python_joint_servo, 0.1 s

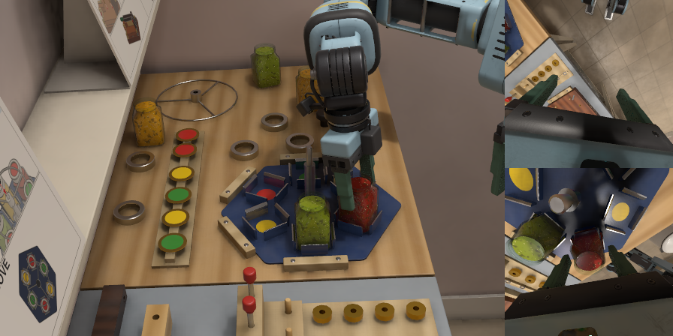R joints -44 97 75 126 100 -87 -65, 373 -367 73, -4 13 -99, -95 -30 0, 70. L joints 143 7 -85 88 -66 98 -96, 431 -32 252, 0 0 -100, 0 100 0, 110. Torso joints 390. Base. Camera 1119 285 805, -52 -64 -57, -74 66 -6
right.servo_j([-0.774, 1.689, 1.308, 2.196, 1.749, -1.527, -1.142])
right.gripper.move(0.070)
left.servo_j([2.493, 0.130, -1.484, 1.537, -1.146, 1.717, -1.682])
left.gripper.move(0.110)
torso.move(0.390)
base.move(0.000, 0.000, 0.000)

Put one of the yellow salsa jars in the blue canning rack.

right.servo_j([-0.738, 1.688, 1.324, 2.194, 1.781, -1.565, -1.129])
